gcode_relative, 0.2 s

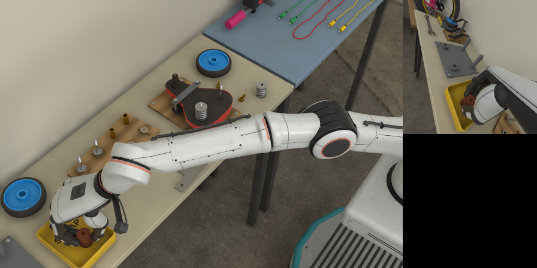R 621 669 38, -1 0 -100, 79 61 0, 22, tips 21 43 176, 34 86 177, 9 88 178, -15 61 79, -31 59 72. Base. Camera 54 965 1146, 38 -50 -78, -79 -61 0

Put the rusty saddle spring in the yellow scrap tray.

G91 G1 X0.1 Y0.1 Z-0.4 A0.0 B0.0 C0.0 S9.2
M100 (thumb) -0.1 -15.1 4.0
M100 (index) 1.1 6.2 1.4
M100 (middle) 0.8 9.9 3.8
